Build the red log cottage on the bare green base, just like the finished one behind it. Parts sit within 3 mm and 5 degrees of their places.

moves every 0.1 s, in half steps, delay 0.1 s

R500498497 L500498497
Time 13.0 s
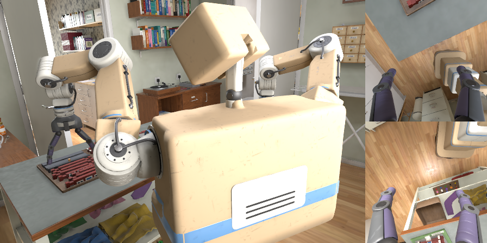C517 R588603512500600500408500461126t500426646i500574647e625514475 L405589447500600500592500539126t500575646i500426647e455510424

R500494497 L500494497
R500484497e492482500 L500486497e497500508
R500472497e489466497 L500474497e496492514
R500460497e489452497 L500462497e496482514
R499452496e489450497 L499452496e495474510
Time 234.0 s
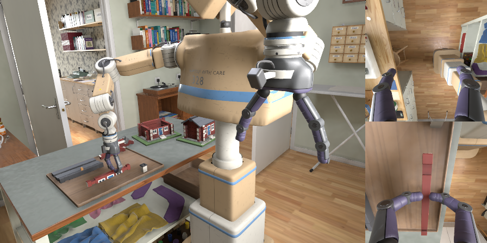C517 R423631497499600500570500429011t500486629i500513630e419526537 L544545353500600500428500570126t500575646i500426647e543472407

R536484611500504500500
R536482608
R536482605502502499500
R536482608502502499500
R537484610502504499500
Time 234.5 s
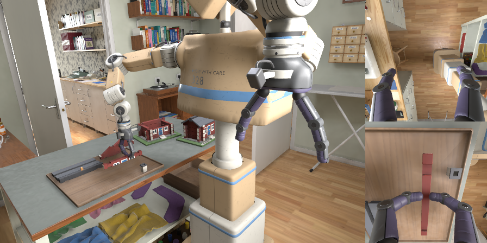C517 R432627525500600499568500427011t500486629i500513630e422523565 L543545353500600500428500570126t500575646i500426647e543472407

R537484610500504500500
R536482608500504500500
R536482608
R536482608500502500500e601474592 Le500500497
R536482608500504500500e611472585
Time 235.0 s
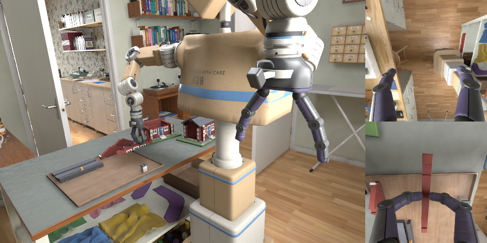C517 R441623554500600500566500425010t500486630i500513630e441517593 L544545354500600500428500570126t500575646i500426647e543472407

R536484605e613470567
R536484608502504499500e611468551
R536482608
R535482607501502502500
R536482611501504502500
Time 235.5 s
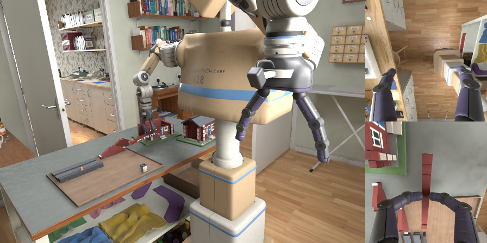C517 R450619582501600499564499423010t500486630i500513630e470508610 L544545354500600500428500570126t500575646i500426647e543472406

R537482610
R536484608501502502500
R536484608501504502500e532464494
R535484607e505460491
R534486602
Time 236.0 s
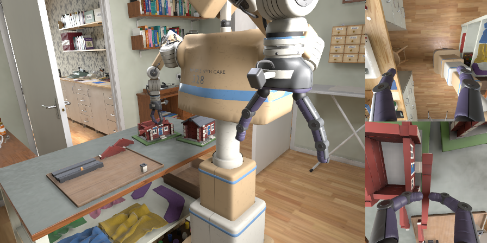C517 R459615611500600500561500421010t500486630i500512630e488498611 L544545354500600500428500570126t500575646i500426647e543472406

R528496583503502500500
R522508560
R511512532500502500500
R506512513
R504506502
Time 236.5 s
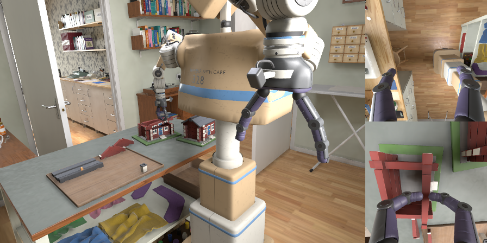C517 R464616628500600500560500420010t500486630i500512630e488498611 L544545354500600500428500570126t500575646i500426647e543472406

hold
hold
hold
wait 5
R503498497
hold
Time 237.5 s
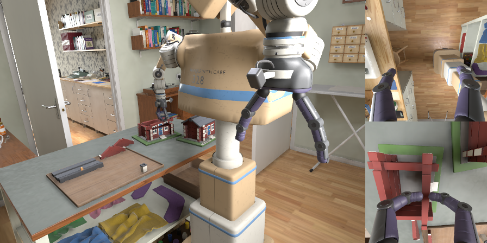C517 R464617628500600500560500420010t500486630i500513630e488499611 L544545353500600500428500570126t500575646i500426647e543472406

hold
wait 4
R503494500498500501500
R503490500497500503500
R504490502494500508500
R505492503490500513500
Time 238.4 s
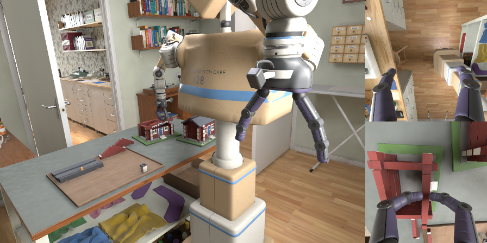C517 R464616627499600499560500420010t500486630i500512630e489498611 L543545354500600500428500570126t500575646i500426647e543472406

R505498503490502513500
R504504502494502508500
R503504500498500504500
R502500499
hold
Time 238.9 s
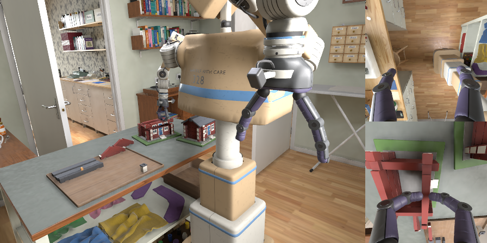C517 R464617628491599493560500420010t500486630i500512630e494500612 L544545354500600500428500570126t500575646i500426647e543472406

hold
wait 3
R502500499
R502504499498500501500
R502510499
R502516499
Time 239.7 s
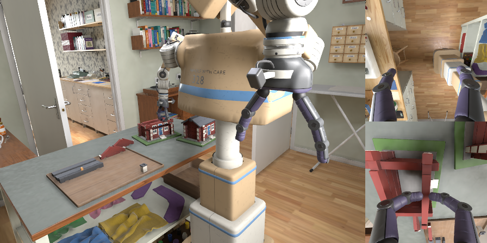C517 R464618627491599493560500420010t500486630i500512630e494500612 L544545353500600500428500570126t500575646i500426647e543472406

R500514500
R501508502501500502500
hold
R504498499
hold
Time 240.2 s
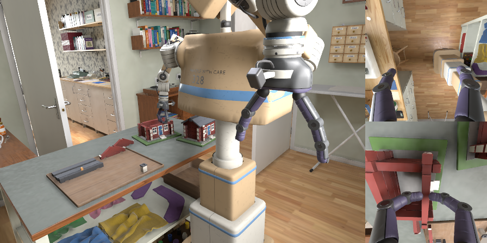C517 R464621628490599493560500420010t500486630i500512630e494503612 L544545354500600500428500570126t500575646i500426647e543472406

hold
R503500500t500509495i500485491
R503502500t500503498i500495497
Rt500499500i500501500
Rt500497500i500503500
Rt500497500
Rt500497500
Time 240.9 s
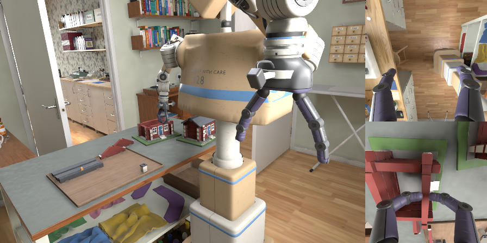C517 R464621627490599493560500420012t500485629i500513630e494504612 L544545353500600500428500570126t500575646i500426647e543472406

Rt500499500
R502498499i500501500
Ri500501500
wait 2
R503490500t500501500
R499482498
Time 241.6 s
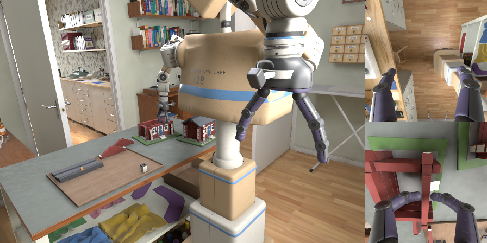C517 R464622627490599493560500420017t500482630i500516630e494504612 L544545354500600500428500570126t500575646i500426647e543472406

R488474492500498500500
R472470482502496499500
R446476470502496496500
R426490458502496496500
R413498453502494496500
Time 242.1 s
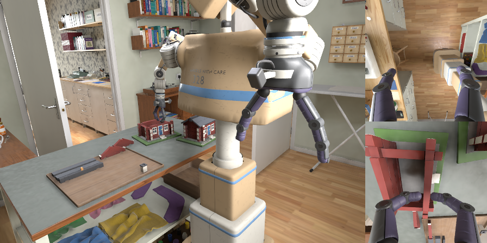C517 R457616624491599494561500421017t500483630i500516630e489499612 L544545354500600500428500570126t500575646i500426647e543472406

R409500451503494497500
R411504450503494497500
R411508450505494496500e422524485
R412516451505492496500e417532479
R413522453503492497500e417536473
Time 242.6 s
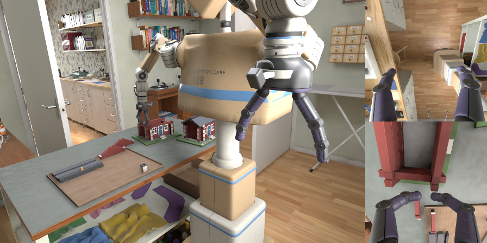C517 R433618611496600496565500424017t500483630i500516630e470502609 L543545353500600500428500570126t500575646i500426647e543472406

R413526453503494497500e412542464
R416528453505494496500e416544459
R426528458e423540452
R439528465503496497500
R462520477
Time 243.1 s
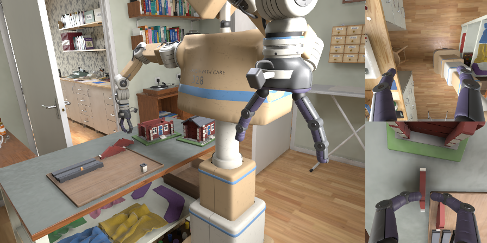C517 R411625599499600499570500428017t500483630i500516630e449513600 L543545353500600500428500570126t500575646i500426647e543472406

R483512489
R497504500501500502500
hold
R503496500
hold
